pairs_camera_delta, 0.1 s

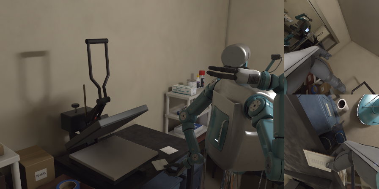R 153 481 1661, -98 -7 21, -1 97 25, 0, tips 15 36 125, 21 49 125, 5 53 124. L 279 -93 920, -71 -29 64, 69 -14 71, 96, tips 15 12 123, 21 -106 124, 4 -106 125. Camera 880, 1 -97 -25

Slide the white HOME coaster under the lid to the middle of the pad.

R: position x=+0 y=+0 z=+0 thumb thumb_x=+1 thumb_y=+10 thumb_z=-3 index index_x=-1 index_y=-3 index_z=-1 middle middle_x=+0 middle_y=+0 middle_z=+0
